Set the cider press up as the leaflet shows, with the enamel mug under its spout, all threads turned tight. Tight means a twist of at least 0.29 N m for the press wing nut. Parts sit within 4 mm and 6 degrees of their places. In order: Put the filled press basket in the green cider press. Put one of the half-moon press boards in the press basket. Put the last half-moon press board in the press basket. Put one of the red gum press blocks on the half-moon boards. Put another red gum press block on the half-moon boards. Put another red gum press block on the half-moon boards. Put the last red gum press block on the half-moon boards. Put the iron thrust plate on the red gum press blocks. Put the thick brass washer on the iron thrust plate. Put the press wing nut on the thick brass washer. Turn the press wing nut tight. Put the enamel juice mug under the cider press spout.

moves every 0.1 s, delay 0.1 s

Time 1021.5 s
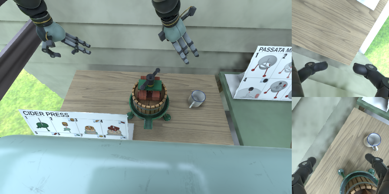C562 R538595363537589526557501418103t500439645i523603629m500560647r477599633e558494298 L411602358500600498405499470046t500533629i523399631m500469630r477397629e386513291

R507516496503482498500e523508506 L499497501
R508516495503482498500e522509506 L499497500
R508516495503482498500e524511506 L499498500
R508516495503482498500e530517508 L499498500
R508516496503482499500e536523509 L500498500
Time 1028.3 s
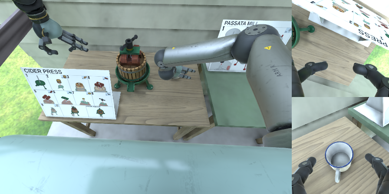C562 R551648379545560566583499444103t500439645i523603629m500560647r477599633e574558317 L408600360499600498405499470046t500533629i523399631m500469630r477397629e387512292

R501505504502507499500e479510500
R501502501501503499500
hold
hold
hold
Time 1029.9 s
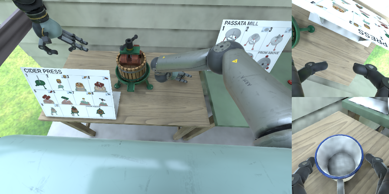C562 R554664385553558562576500436103t500439645i523603629m500560647r477599633e563569316 L408600360500600498405499470046t500533629i523399631m500469630r477397629e387512292

hold
Rt500504500m500497500
Rt500508500m500493500
Rt500511500m500490500
Rt500510500m500489500
Rm500489500
Rt500505500m500489500
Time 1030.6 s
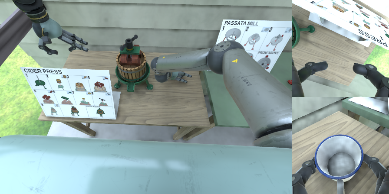C562 R554664385553558562576500436082t500449645i523603629m500549647r477599633e563569316 L408600360500600498405499470046t500533629i523399631m500469630r477397629e387512292

Rt500505500m500495500
Rt500499500i500499501m500494500
Rt500509500i500495504m500480497r500501499
Rt500519499i500494505m500467493r500498502
Rt500524498i500494505m500465492r500495504
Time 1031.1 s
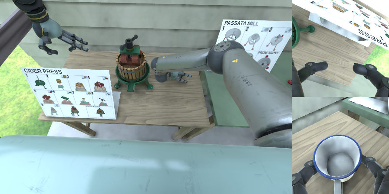C562 R554664385553558562576500436074t500449645i523600631m500542646r477598633e563569316 L408600360500600498405499470046t500533629i523399631m500469630r477397629e387512292

Rt500528496i500494505m500463490r500494504
Rt500530496i500494505m500463490r500494504
Ri500493505r500495504
Rt500528496i500493504r500493504
R501494499i500494504
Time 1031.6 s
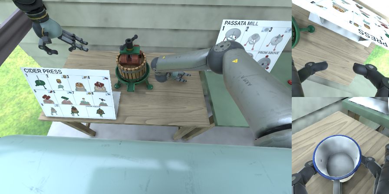C562 R554664385553558563576500436073t500451645i523591638m500541646r477590639e563569316 L408600360500600498405499470046t500533629i523399631m500469630r477397629e387512292

R501485499i500493504r500496502
R497475495501497500500i500493504m500462490r500496502
R490469488500492500500i500496502r500495502
R484472481500488500500i500497501
R479482476500485500500i500497501r500496502
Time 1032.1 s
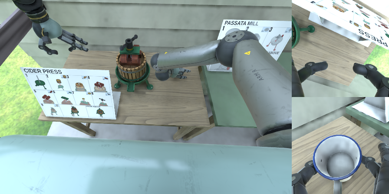C562 R551653382547558567581500442073t500451645i523582643m500541646r477581644e567562317 L408600360500600498405499470046t500533629i523399631m500469630r477397629e387512292

R476489474500482500500
R476492474500482500500i500497501r500498501
R477493474500482500500
R476494474500482500500
R476495473500482500500
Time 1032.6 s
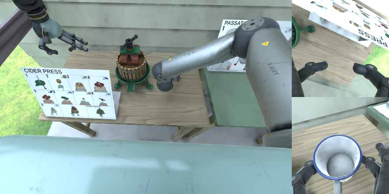C562 R537648369523558578596500472073t500451645i523578645m500541646r477578645e573553318 L408600360500600498405499470046t500533629i523399631m500469630r477397629e387512292

R476495473500482500500e508489498
R476496474500482500500e508487499
R475496474500482500500e498479500
R475497473500481500500e490471501
R475498473500481501500e481466501
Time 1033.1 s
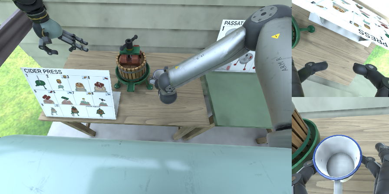C562 R524647356498558582600500503073t500451645i523578645m500541646r477578645e575547317 L408600360499600498405499470046t500533629i523399631m500469630r477397629e387512292

R476499474500483501500e474468499
R479499477500486500500e491485499
R480499478499487500500e521505498
R478498476500488501500e524514499
R471498470500488501500e497510502
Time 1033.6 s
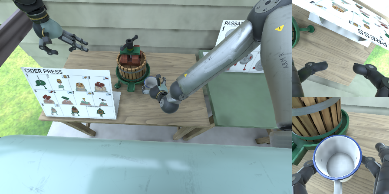C562 R510647342473558577594500534073t500451645i523578645m500541646r477578645e574539317 L408600360500600498405499470046t500533629i523399631m500469630r477397629e387512292

R464499465500490501500e481513504
R460500462500494500500e491534504
R461503463e500555499
R465509465e492558497
R471520472e473542498
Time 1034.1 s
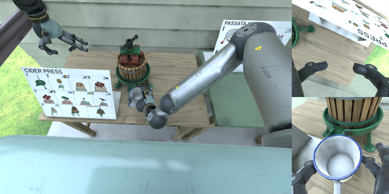C562 R490648323464558573590500544073t500451645i523578645m500541646r477578645e574556317 L408600360500600498405499470046t500533629i523399631m500469630r477397629e387512292

R480532485e457517500
R487534502e461502501
R495522521e480491502
R501508530e497486503
R504502527e503488502
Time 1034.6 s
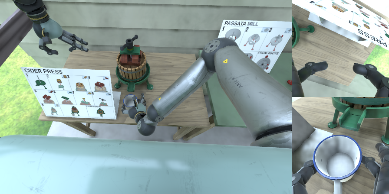C562 R482662324464558573590500544073t500451645i523578645m500541646r477578645e558567317 L409600360500600498405499470046t500533629i523399631m500469630r477397629e388512292

R503501516e503494501
Re502497501
hold
hold
R501499499
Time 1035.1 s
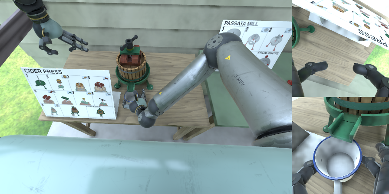C562 R482663330464558573590500545073t500451645i523578645m500541646r477578645e558563317 L408600360500600498405499470046t500533629i523399631m500469630r477397629e387512292

R501500502
R500501506500499501500
R499502508500498501500e493494500
R499504506e494497500
R500504502e497500500
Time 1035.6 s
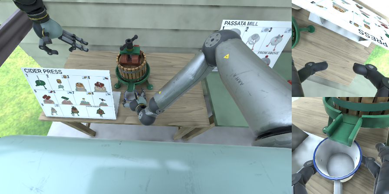C562 R481664333462558572589501546073t500451645i523578645m500541646r477578645e556561318 L408600360500600498405499470046t500533629i523399631m500469630r477397629e387512292

Re500501500
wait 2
Rt500522498m500468494
Rt500508500m500488499
Rt500499500m500500501
Rm500501500
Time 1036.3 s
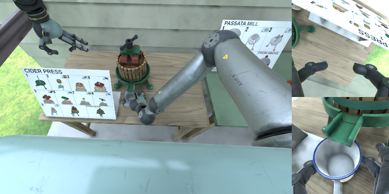C562 R481664333462558572589501546074t500450645i523578645m500542646r477578645e556561318 L408600360500600498405499470046t500533629i523399631m500469630r477397629e387512292

hold
Rt500499500m500500499
Rt500498501m500502500
Rt500492501i500507497m500508500r500507497
Rt500487500i500516491m500515500r500514492
Rt500487500i500516491m500514500r500517490
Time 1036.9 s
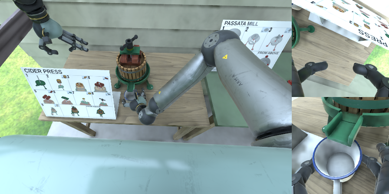C562 R481665333462558572589501546087t500444646i523581643m500548647r477581644e555561318 L408600360500600498405499470046t500533629i523399631m500469630r477397629e387512292

Rt500492499i500515490r500515490
Rt500497499i500510492r500512491
Ri500507494
Rt500501500i500505496r500505496
Rt500502500
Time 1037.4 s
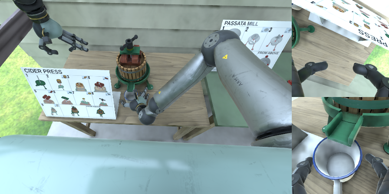C562 R481665333462558572589501546107t500435645i523600631m500560647r477600631e555561318 L408600360500600498405499470046t500533629i523399631m500469630r477397629e387512292

Rt500503500
Rt500503500
R504498494
R507495487
R510492480
R513489476
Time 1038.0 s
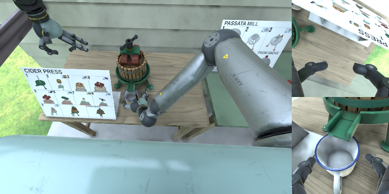C562 R483663330462558572589501546104t500438645i523603629m500560647r477603629e556561318 L408600360500600498405499470046t500533629i523399631m500469630r477397629e387512292

R514482474
R514475474
R513468475
R512464477501500500500
R511465480
